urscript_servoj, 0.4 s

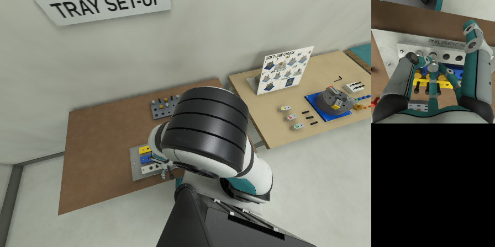R joints -90 27 138 0 15 12, 59 340 83, 0 0 -100, 21 98 0, 19, tips 0 -17 145, 90 -30 145, 11 14 146, -11 14 146, -90 -29 145. Torso joints 803. Base. Head 18 66. Camera -4 208 875, 39 12 -91, 30 -95 0
servoj([-1.5724, 0.4729, 2.4085, -0.0008, 0.2582, 0.2107])
rq_move(224)
set_thumb([0.000, -0.017, 0.145])
set_index([0.090, -0.030, 0.145])
set_middle([0.011, 0.014, 0.146])
set_ring([-0.011, 0.014, 0.146])
set_little([-0.090, -0.029, 0.145])
set_torso([0.803])
set_base([0.000, 0.000, 0.0000])
set_head([0.3068, 1.1471])

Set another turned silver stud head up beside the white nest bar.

servoj([-1.5725, 0.4791, 2.4065, -0.0008, 0.2536, 0.2113])
rq_move(249)
set_thumb([0.000, 0.002, 0.133])
set_middle([-0.001, -0.001, 0.135])
set_ring([0.000, 0.000, 0.136])
set_base([0.000, 0.000, -0.0002])
